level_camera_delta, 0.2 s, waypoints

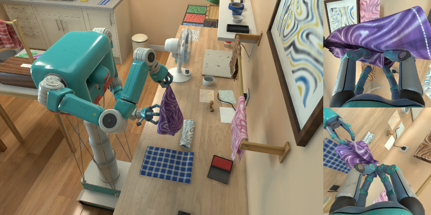R 23 669 880, 45 85 29, 89 -39 -23, 3, tips 0 -8 121, 2 0 118, 0 9 121, -10 0 122. L -4 900 896, 86 -34 -38, -6 67 -74, 42, tips 0 28 123, 27 0 123, 0 -28 123, -27 0 123. Base. Camera 2011, 0 69 73, 100 1 0

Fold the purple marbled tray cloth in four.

R500500500499499500497t500509494i492500495m500484491r518500489 L500501500500501500501t500499499i500500500m500500500r499500500 B500500500
